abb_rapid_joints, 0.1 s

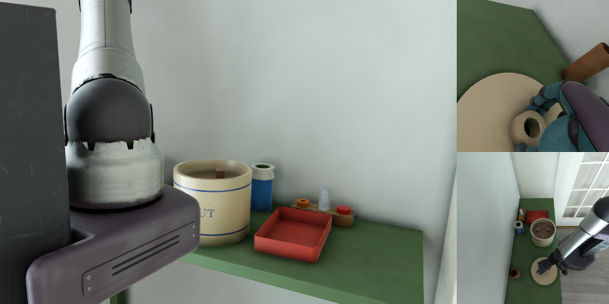R joints -52 58 -3 93 24 -8 -16, 433 447 32, 0 0 -100, 74 67 0, 41, tips 15 19 124, 24 75 125, 6 75 125, -10 40 65, -21 40 58. Torso joints 800. Base. Camera -278 -438 445, 79 57 -23, 59 -81 3
MoveAbsJ [-52.2,57.5,-2.6,93.4,24.4,-8.4,-15.6], vmax, fine, tool0;
g_MoveTo 41.3;
Set_thumb [14.9,18.7,124.2];
Set_index [23.9,74.8,125.4];
Set_middle [6.3,75.2,124.8];
Set_ring [-9.6,40.4,64.5];
Set_little [-21.2,39.6,58.1];
Set_torso [799.7];
Set_base [0.0,0.0,0.0];

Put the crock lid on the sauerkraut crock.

MoveAbsJ [-52.5,56.4,-3.0,93.9,24.6,-7.8,-15.6], vmax, fine, tool0;
g_MoveTo 25.2;
Set_thumb [17.4,48.1,116.3];
Set_index [21.9,60.3,122.4];
Set_middle [5.8,61.7,120.8];
Set_ring [-9.6,40.2,61.8];
Set_little [-20.2,39.6,55.8];
